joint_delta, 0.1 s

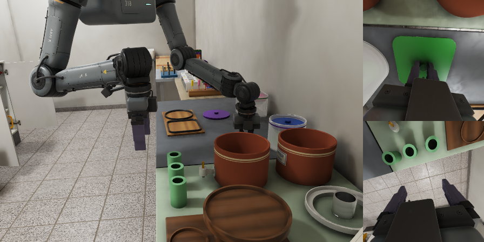R joints -21 15 1 126 46 -111 -64, 290 -350 186, 0 0 -100, 42 -91 0, 94. L joints 18 -7 -22 60 -1 -79 -44, 490 51 24, 0 0 -100, -93 -37 0, 22. Torso joints 577. Base. Camera 698 -945 488, -41 85 -34, 91 42 -4

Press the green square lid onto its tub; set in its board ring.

L500500500500500500500492 B500500500
